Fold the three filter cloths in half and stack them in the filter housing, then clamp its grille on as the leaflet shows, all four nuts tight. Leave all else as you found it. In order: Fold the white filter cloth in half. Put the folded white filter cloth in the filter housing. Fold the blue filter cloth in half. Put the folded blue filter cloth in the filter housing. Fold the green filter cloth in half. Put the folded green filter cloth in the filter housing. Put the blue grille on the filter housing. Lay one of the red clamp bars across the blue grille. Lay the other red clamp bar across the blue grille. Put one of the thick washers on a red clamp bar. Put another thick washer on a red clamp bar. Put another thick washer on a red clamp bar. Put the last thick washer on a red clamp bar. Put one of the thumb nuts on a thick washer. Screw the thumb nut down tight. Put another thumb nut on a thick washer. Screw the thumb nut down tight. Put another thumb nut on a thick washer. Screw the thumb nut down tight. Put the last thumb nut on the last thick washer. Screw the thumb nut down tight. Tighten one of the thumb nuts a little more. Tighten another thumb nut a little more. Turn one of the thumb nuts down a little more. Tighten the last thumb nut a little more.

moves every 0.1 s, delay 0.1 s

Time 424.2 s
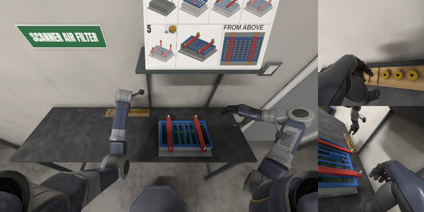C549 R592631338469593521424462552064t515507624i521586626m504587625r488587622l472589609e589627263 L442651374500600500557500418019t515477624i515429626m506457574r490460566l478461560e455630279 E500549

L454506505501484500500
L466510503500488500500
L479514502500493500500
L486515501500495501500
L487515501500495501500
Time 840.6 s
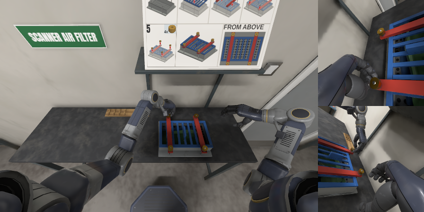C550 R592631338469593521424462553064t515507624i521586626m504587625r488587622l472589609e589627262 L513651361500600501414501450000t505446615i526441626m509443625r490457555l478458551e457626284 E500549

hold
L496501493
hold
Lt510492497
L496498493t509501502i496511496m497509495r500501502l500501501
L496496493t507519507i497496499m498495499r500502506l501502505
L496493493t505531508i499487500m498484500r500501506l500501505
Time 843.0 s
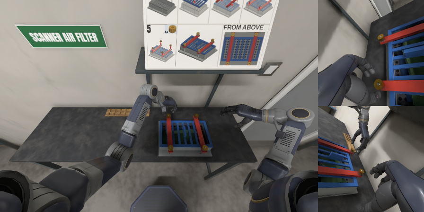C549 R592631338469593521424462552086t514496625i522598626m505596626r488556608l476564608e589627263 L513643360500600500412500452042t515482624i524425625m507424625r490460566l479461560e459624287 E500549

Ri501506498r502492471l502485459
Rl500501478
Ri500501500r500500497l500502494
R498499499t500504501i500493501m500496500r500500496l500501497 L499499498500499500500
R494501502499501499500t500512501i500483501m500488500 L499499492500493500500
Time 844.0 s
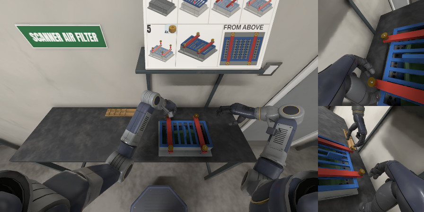C549 R587633342474595518424468556056t515510624i524579625m506585625r490540566l479539560e587628264 L513643352500600500429500429042t515482624i524425625m507424625r490460566l479461560e458630278 E500549

R488503506499501497500t500504500i500496500m500495500 L499499484500484500500
R488503506499502497500t500503500i500498500m500495500 L499499484500484501500
R488503506498502498500t500499500i500499500m500499500 L499499483500484501500
R488503507498502498500t501506499i500497499m500496499r500501499l500500499 L499499483500484500500
R488502507498502497500t500502500i500499500m500499500r499500500l501500500 L499499483500484500500
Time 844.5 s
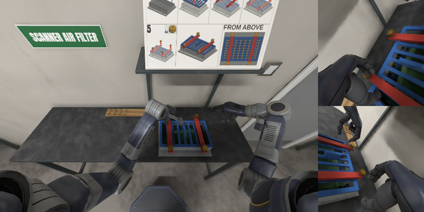C549 R581635346479596515424474559043t515517624i524575625m506577625r490540566l479539559e585629265 L513643344500600500454500411042t515482624i524425625m507424625r490460566l479461560e459634270 E500549

R488502506498502497500t500507499i500496500m500496499r500500499l500500499 L499500483500484500500
R488503506498501497500t500499500i500501500m500500501r500500501l500500501 L500499483500484500500
R488503506498501497500 L499499483499484500500
R488502506498502497500i500502500 L499499484500484500500
R489503506498502497500 L499499483500484500500
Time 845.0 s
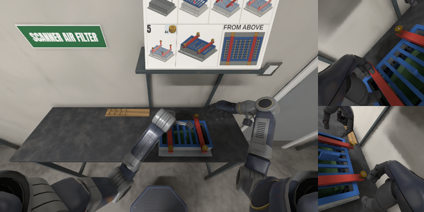C549 R575637349485598511425481563041t515519624i524575625m506576626r490540566l479539560e583629267 L513643335500600500483500401042t515482624i524425625m507424625r490460566l479461560e459635265 E500549

R488503506499501498500 L499499483500484501500
R488503506499501498500 L499499483500484501500
R488503506498502497500 L499500484500484500500
R488503507498502497500 L500500483499484500500
R488503507498502497500 L500499483499484500500
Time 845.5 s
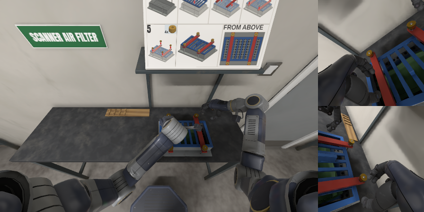C549 R570639353489599509425486565041t515518624i524575625m506576626r490540567l479539560e582629269 L513643327500600500511500401042t515482624i524425625m507424625r490460566l479461560e461635264 E500549

R488503506498502497500 L499499484500484500500
R489502506498502497500 L499499484500484500500
R488502506498501497500 L499499483500484500500
R489503506498501498500 L499499484500485500500
R489503505499501498500 L499499486499486500500e518498486
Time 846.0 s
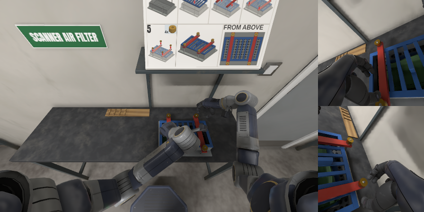C549 R564641357494600505427493568041t515518624i524575625m506576626r490540567l479539560e581628272 L513642319500600501540500408042t515482624i524425625m507424625r490460566l479461560e465634263 E500549

R491504504499501498500 L500501487499487500500e521499476
R492506503499501498500 L500505486500489501500e516499476
R493507503499501498500 L499507487500491501500e511499480
R493508503498501498500 L499507488500491500500e510499481
R493508503498501498500 L499507488500491500500e510498482
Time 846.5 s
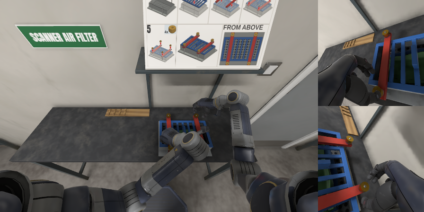C549 R560645360498600501428498570041t515518624i524575625m506576626r490540567l479539560e580627274 L513645311500600500561500420042t515482624i524425625m507424625r490460566l479461560e474634251 E500549

R493507504499501498500 L499507488500491500500e509497482
R495504502 L499505491500494500500e506498488
hold
hold
hold
R499502499 L499501499500504500500
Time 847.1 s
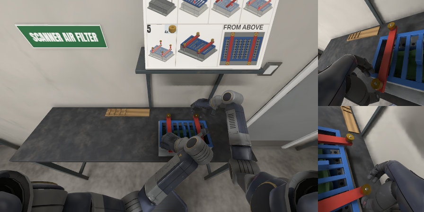C549 R558647361500600500429500570041t515518624i524575625m506576626r490540567l479539560e579627275 L514647308500600500567500426042t515482624i524425625m507424625r490460566l479461560e477633246 E500549

R499504499500501500500 L499503499500509500500
R499504500 L499504499500511500500
R498503500500501500500 L499504499500511500500
R498504499500501500500 L498505499500511500500
R499505499500501500500 L499504499500511500500
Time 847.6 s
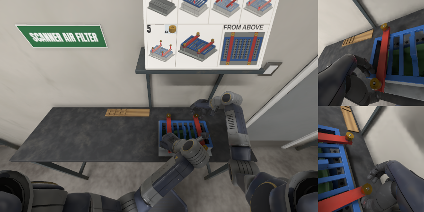C549 R558649361500600500430500571041t515518624i524575625m506576626r490540567l479539560e579628274 L514649308500600500554500416042t515482624i524425625m507424625r490460566l479461560e471636245 E500549

R499504499500501500500 L499504499501511500500
R499503499 L499504499501510500500
R499502499 L499502499500506500500
hold
hold
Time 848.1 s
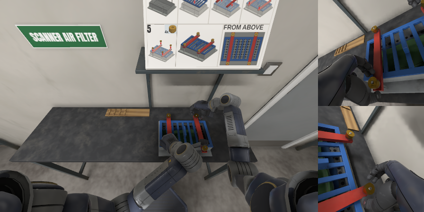C549 R558652361500600500431500572041t515518624i524575625m506576626r490540567l479539560e578629273 L514651308499600500540500408042t515482624i524425625m507424625r490460566l479461560e467637245 E500549

L499500499
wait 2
Rt500505500i500496500m500494499 Lt500495500i500505500m500505500
hold
Ri500496500m500494499 Lt500495500i500505500m500505500
Rt500503500i500496500m500495500 Lt499496500i500505500m500505500
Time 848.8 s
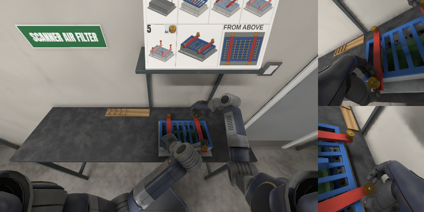C549 R558652361500600500431500572034t515522624i524572625m506571625r490540567l479539560e578629273 L514651308499600500540500408035t516478625i524428625m507428625r490460566l479461560e467637245 E500549

Rt500503500i500496500 Lt499496500i500505500m500505500
Ri500496500m500496500 Lt500495500i500505500m500505500
Rt500503500i500496500m500496500 Lt500500499i500505500m500505500
Rt500503500i500496500m500496500 Lt500501500i500505500m500505500
Rt499503500i500496500m500501500 Li500505500m500505500
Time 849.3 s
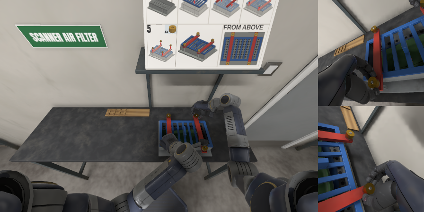C549 R558652361500600500431500572024t516526624i524566625m506565625r490540567l479539560e578629273 L514651308499600500540500408024t515474625i524436625m506436625r490460566l479461560e467637245 E500549

Rt499499500i500496500m500501500 Lt500498500i500501500m500501500
Ri500496500 Lt501485496i499505498m499505497r500500499l500500499
Rt500506499i499498499m500496499r500500499l500500499 Lt503472491i498511496m499510495r500500497l500500497
Rt501515496i499495498m500492497r500500497l501500497 Lt504466487i497516494m499514493
Rt501516496i499494498 L499499499r500500497l501500497
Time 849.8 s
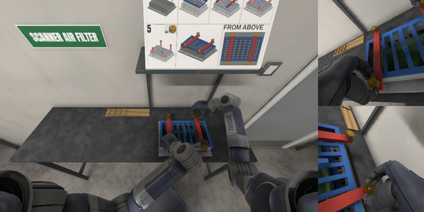C549 R558652361500600500431500572021t515527624i524563625m506564625r490540566l478539559e578629273 L514651308499600500540500408019t515473624i524438625m506438625r490460564l479461558e467637245 E500549

Rt502518495i499492497m500492497r500500497l501501497 Lt504467487i497517494m499516493r500500497l501499497
Rt502520494i498490497m499490496r500500497l501500497 Lr500500497
Rt502522493m499489496r500500497l500500498 Lm500516493r500500497l500500498
Ri498489497m499488496r500500497l500500498 Lr500499497l500500498
Rr500500497l500500498
